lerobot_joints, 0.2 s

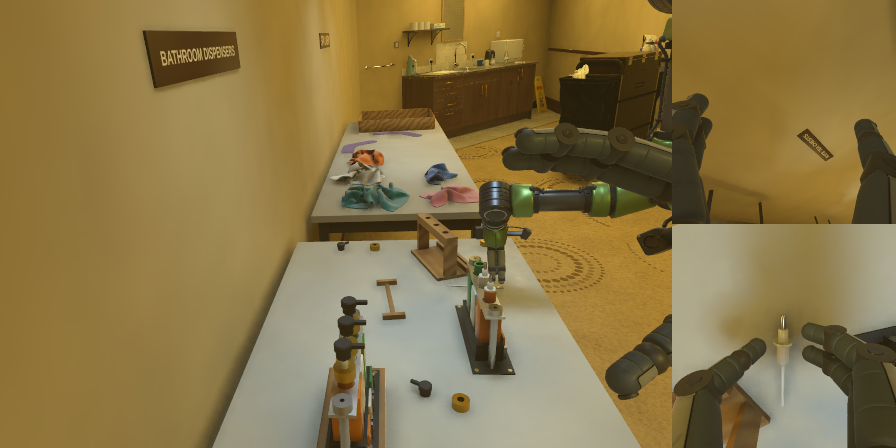R joints 11 -11 98 -40 -90 -93, 352 -344 54, -8 2 -100, 16 99 1, 32, tips 0 -25 146, 12 24 147, -12 24 147. L joints 35 3 141 -11 -87 -46, 511 495 521, 96 28 -8, -25 64 -73, 126, tips 0 75 145, 12 -74 147, -12 -74 147. Torso joints 788. Base. Camera 626 767 653, 11 -92 -37, -99 -10 -7
{"right_j1.pos": 11.1, "right_j2.pos": -10.9, "right_j3.pos": 97.7, "right_j4.pos": -39.5, "right_j5.pos": -89.8, "right_j6.pos": -92.6, "right_grip.pos": 25, "right_thumb_x.pos": 0.0, "right_thumb_y.pos": -25.0, "right_thumb_z.pos": 146.0, "right_index_x.pos": 11.5, "right_index_y.pos": 24.0, "right_index_z.pos": 146.7, "right_middle_x.pos": -11.5, "right_middle_y.pos": 23.9, "right_middle_z.pos": 146.7, "left_j1.pos": 35.3, "left_j2.pos": 2.6, "left_j3.pos": 141.4, "left_j4.pos": -10.6, "left_j5.pos": -86.5, "left_j6.pos": -46.3, "left_grip.pos": 100, "left_thumb_x.pos": 0.0, "left_thumb_y.pos": 75.2, "left_thumb_z.pos": 145.4, "left_index_x.pos": 11.5, "left_index_y.pos": -74.1, "left_index_z.pos": 146.5, "left_middle_x.pos": -11.5, "left_middle_y.pos": -74.1, "left_middle_z.pos": 146.5, "t1.pos": 788.0, "forward.pos": 0.0, "left.pos": 0.0, "turn_left.pos": 0.0}

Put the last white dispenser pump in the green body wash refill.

{"right_j1.pos": 10.9, "right_j2.pos": -10.5, "right_j3.pos": 93.4, "right_j4.pos": -40.1, "right_j5.pos": -86.5, "right_j6.pos": -89.5, "right_grip.pos": 25, "right_thumb_x.pos": 0.0, "right_thumb_y.pos": -24.2, "right_thumb_z.pos": 146.0, "right_index_x.pos": 11.5, "right_index_y.pos": 23.5, "right_index_z.pos": 146.6, "right_middle_x.pos": -11.5, "right_middle_y.pos": 23.6, "right_middle_z.pos": 146.7, "left_j1.pos": 35.2, "left_j2.pos": 2.6, "left_j3.pos": 141.4, "left_j4.pos": -10.7, "left_j5.pos": -86.7, "left_j6.pos": -46.4, "left_grip.pos": 100, "left_thumb_x.pos": 0.0, "left_thumb_y.pos": 75.2, "left_thumb_z.pos": 145.4, "left_index_x.pos": 11.5, "left_index_y.pos": -74.1, "left_index_z.pos": 146.5, "left_middle_x.pos": -11.5, "left_middle_y.pos": -74.1, "left_middle_z.pos": 146.5, "t1.pos": 787.9, "forward.pos": 0.0, "left.pos": 0.1, "turn_left.pos": 0.0}
